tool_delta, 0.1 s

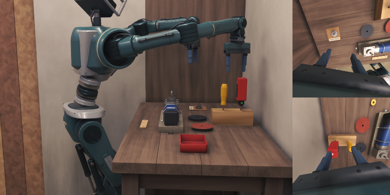R 415 178 1657, 0 100 1, -99 0 -13, 62. L 256 165 1986, 0 100 0, -45 0 -89, 62. Base. Camera 448, 0 18 98, 100 0 0

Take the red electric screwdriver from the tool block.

R482469500501500519500 L500500500 B500500500
